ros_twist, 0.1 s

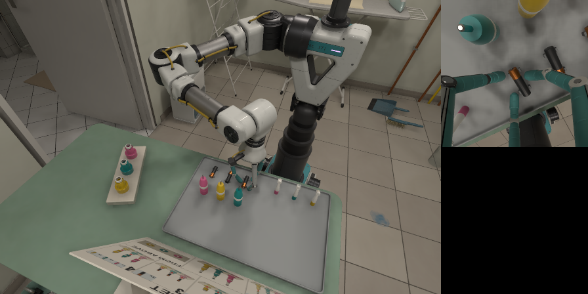R 439 -68 18, 0 0 -100, -77 -63 0, 34, tips 0 -23 199, 21 12 200, -20 11 199. Base. Camera 912 95 704, -60 -35 -72, -51 86 1

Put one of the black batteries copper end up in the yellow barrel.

twist: {linear: {x: 0.000, y: 0.000, z: 0.000}, angular: {x: 0.00, y: 0.00, z: 0.00}}
gripper: {position: 0.024}
thumb: {thumb_x: 0.000, thumb_y: 0.013, thumb_z: 0.000}
index: {index_x: 0.000, index_y: 0.000, index_z: 0.000}
middle: {middle_x: 0.000, middle_y: 0.000, middle_z: 0.000}
cmd_vel: {linear: {x: 0.000, y: 0.000}, angular: {z: 0.00}}
